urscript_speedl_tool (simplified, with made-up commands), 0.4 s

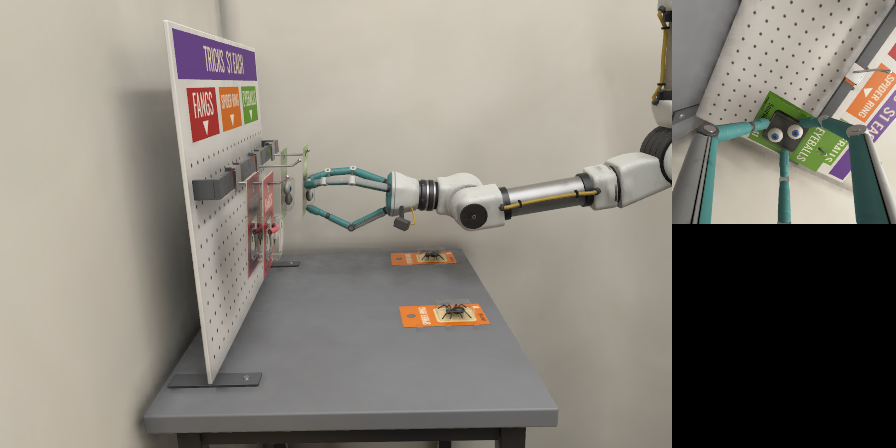R -56 196 1017, -100 -8 5, 8 -100 -1, 53, tips 0 -31 199, 29 17 199, -29 17 199. Base. Camera 1192, -1 25 97, 100 5 0

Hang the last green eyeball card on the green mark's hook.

speedl(in_tool([-0.001, -0.017, 0.024, 0.00, 0.00, 0.00]), a=5)
rq_move(198)
set_thumb([0.000, 0.000, 0.000])
set_index([0.000, 0.003, 0.000])
set_middle([0.000, 0.000, 0.000])
set_base([0.000, 0.000, 0.000])
